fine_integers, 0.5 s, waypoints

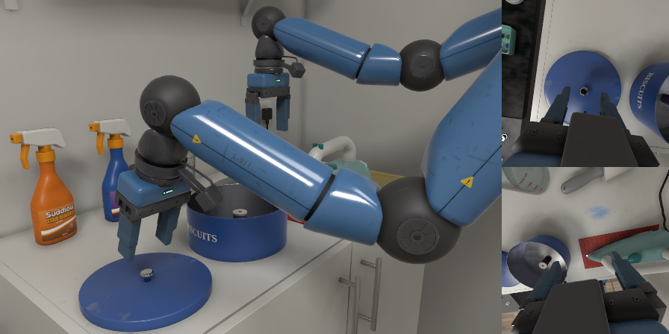R 676 10 1054, 0 0 -100, 0 -100 0, 94. L 596 410 946, 35 0 -94, 0 -100 0, 56. Camera 104 740 1217, 63 -73 -26, -76 -65 -1
67644,978,105362,-31416,8,11,9400,59591,40954,94554,30903,9,5526,5635

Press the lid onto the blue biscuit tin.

67645,1009,105364,-31417,7,5,9400,59913,40962,92857,30874,31,5426,4335
